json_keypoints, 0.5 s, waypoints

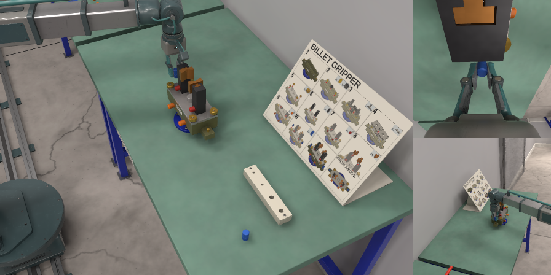R 716 -238 121, 0 0 -100, -100 2 0, 17. Base. Camera 273 -1321 1027, 32 61 -73, 89 -46 0
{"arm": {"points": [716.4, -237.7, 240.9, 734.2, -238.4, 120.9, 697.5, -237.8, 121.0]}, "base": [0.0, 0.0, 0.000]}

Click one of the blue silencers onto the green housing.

{"arm": {"points": [715.4, -237.2, 219.5, 725.1, -237.8, 99.5, 705.1, -237.5, 99.5]}, "base": [0.0, 0.1, 0.000]}
